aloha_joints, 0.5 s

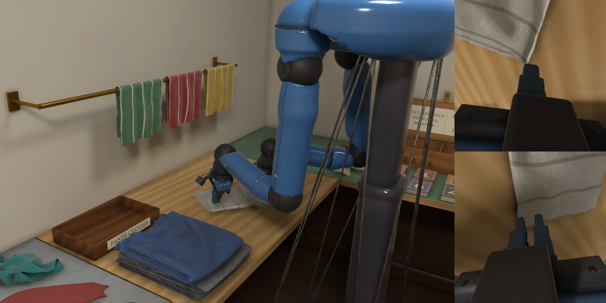R joints -33 -16 116 -21 -91 -26, 360 -125 68, 31 -21 -93, 78 -50 38, 14. L joints -25 -3 104 4 -79 -98, 455 26 69, 31 -22 -93, -78 50 -37, 0. Torso joints 751. Base. Camera -350 1236 769, 50 -80 -33, -84 -54 2
[-0.431, -0.051, 1.815, 0.069, -1.386, -1.713, 0.00, -0.582, -0.287, 2.028, -0.358, -1.586, -0.452, 0.15, 0.751, 0.000, 0.000, 0.000]

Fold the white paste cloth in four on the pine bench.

[-0.405, -0.068, 1.798, 0.126, -1.327, -1.888, 0.00, -0.729, -0.296, 2.003, -0.414, -1.646, -0.167, 0.15, 0.751, 0.000, 0.000, 0.000]
